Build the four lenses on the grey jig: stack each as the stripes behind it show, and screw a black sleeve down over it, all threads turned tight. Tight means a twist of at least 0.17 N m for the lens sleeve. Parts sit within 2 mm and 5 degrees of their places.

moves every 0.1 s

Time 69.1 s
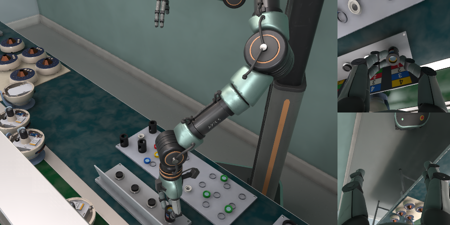C537 R495657629500600500477500403126t500425646i512574647m488574647e569624612 L504709412500600500527500404022t500520645i512481646m488481646e559596431

L500498500500562500500t500492498i500506498m500506498
L500498500500560500500t500491497i500507498m500507498
L500499501500562501500t500493498i500506498m500506498
L500499501500561501500
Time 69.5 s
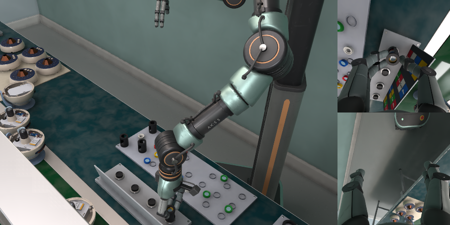C537 R495657629500600500477500403126t500425646i512574647m488574647e569624612 L504709412500600500444500417022t500520645i512481646m488480646e559596431

L500498501500561500500
L500498501500551500500
L500499501500528500500
hold
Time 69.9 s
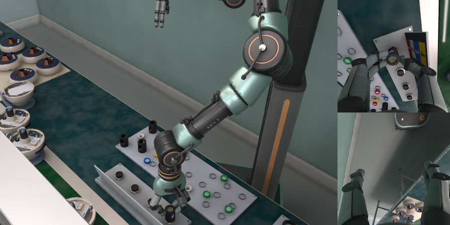C537 R495657629500600500477500403126t500425646i512574647m488574647e569624612 L504709412501600500408501460022t500520645i512481646m488480646e559597431

hold
Lt500494498i500505499m500505499
L501498501500497501500t500498499i500502499m500502499
L501498500500490501500t500501500i500499500m500499500
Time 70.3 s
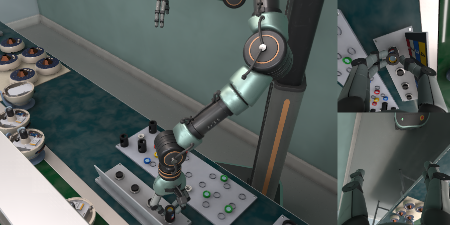C537 R495657629500600500477500403126t500425646i512574647m488574647e569624612 L504709412500600500409500458023t500520645i512480646m488480647e559597431

L501499500500480500500t500502500i500498500m500498500
L501499500500463500500t500503500i500497500m500497500
L502499501500448500500t500504500i500496500m500497500
L503498501499442500500
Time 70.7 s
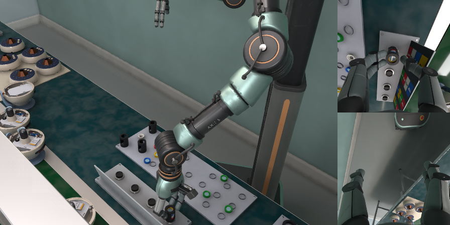C537 R495657629500600500477500403126t500425646i512574647m488574647e569624612 L504709412500600500447500415030t500524645i512477646m488476647e559596431

L503498501500441500500
L502499501500442500500t500501500
L502499501500442500500t500501500
L502499501500442500500
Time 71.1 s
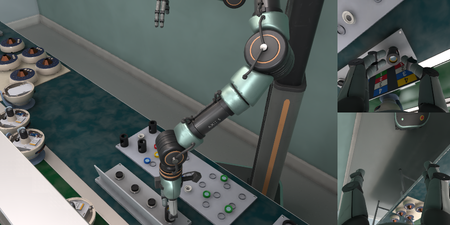C537 R496657629500600500477500403126t500425646i512574647m488574647e569624612 L504709412500600500527500404032t500525645i512475646m488475647e559596431

L502499501500442500500
L502499501500442500500t500501500
L502498502500442500500
L501498502500441500500
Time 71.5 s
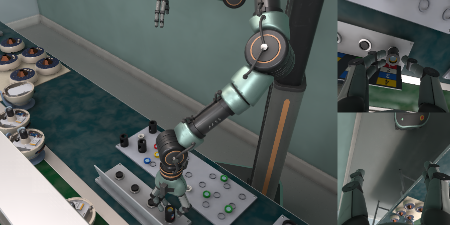C537 R495657629500600500477500403126t500425646i512574647m488574647e569624612 L505709412500600500589500455033t500526645i512475646m488475647e560596431

L501499502500441500500
L501499502500441500500
L501499501500441500500
L500499501500442500500
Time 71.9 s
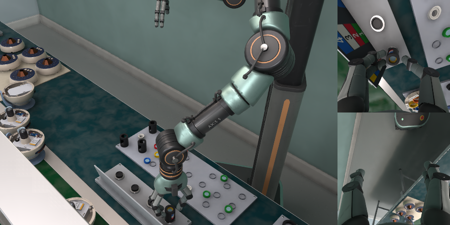C537 R496657629500600500477500403126t500425646i512574647m488574647e569624612 L505709413500600500593500536033t500526645i512475646m488475647e560596431

L500499501500441500500
L500498501500439500500
L500498501500438500500
L500499501500439500500
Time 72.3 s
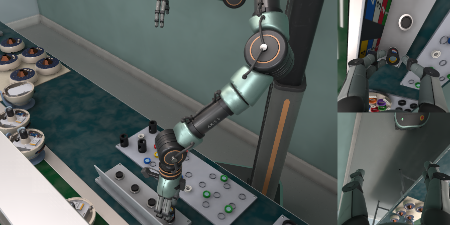C537 R496657629500600500477500403126t500425646i512574647m488574647e569624612 L504709413500600500533499594033t500526645i512475646m488475647e559596431

L500499501499438500500
L500499500499438500500
L500499500500438500500
L500499500500439500500
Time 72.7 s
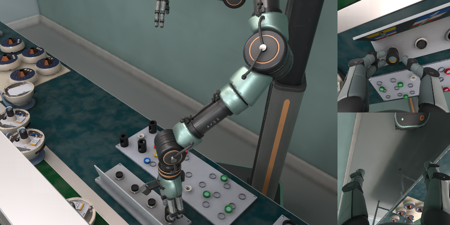C537 R496657629500600500477500403126t500425646i512574647m488574647e569624612 L504709413500600500448500585033t500526645i512475646m488475647e559597431

L501498500500438500500
L501498499500439500500
L501499499499439500500
L501499499499449500500
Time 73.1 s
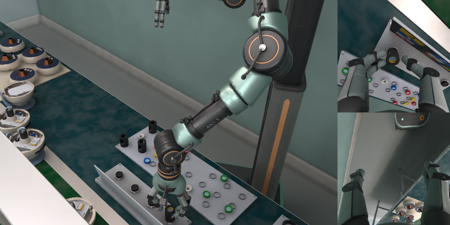C537 R496657629500600500477500403126t500425646i512574647m488574647e569624612 L504709412500600500401500516033t500526645i512475646m488475647e559597431

L501499501500473500500
hold
hold
hold
L501499500500501501500t500496500i500505500m500505500
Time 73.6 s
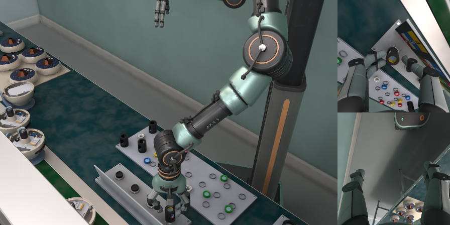C537 R495657629500600500477500403126t500425646i512574647m488574647e569624612 L503709412500600500400500502033t500526645i512475646m488475647e559597431

L501499500500504501500
L501498501500513500500t500496500m500505500
L501498501499524500500t500496500i500504500m500501500
L501499501499540500500t500499500i500501500m500501500
